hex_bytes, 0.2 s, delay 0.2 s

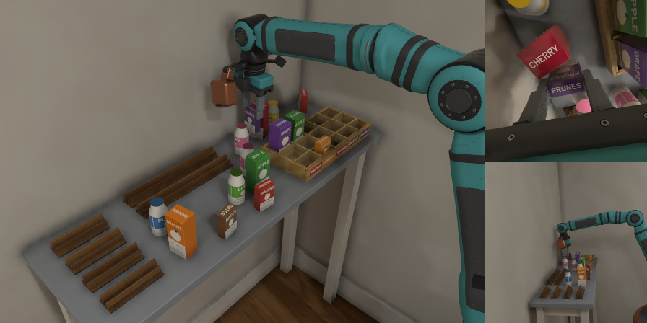R 31 580 1058, 0 100 0, 66 0 -75, 45. Camera 685, 0 58 81, 100 0 0

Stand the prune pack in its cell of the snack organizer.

8B587B67A7FF8009079E2
